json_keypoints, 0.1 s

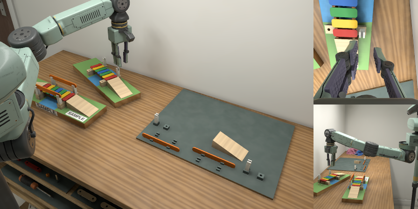R 829 88 139, 1 1 -100, 94 -34 1, 28. Base. Camera -32 -551 693, 71 38 -60, 49 -87 2
{"arm": {"points": [828.3, 86.7, 259.4, 806.6, 95.9, 139.2, 852.0, 79.3, 139.5]}, "base": [0.0, 0.0, 0.000]}

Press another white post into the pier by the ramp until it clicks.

{"arm": {"points": [810.4, 32.2, 256.3, 787.8, 39.8, 136.3, 833.6, 24.6, 136.4]}, "base": [0.0, -0.2, 0.000]}
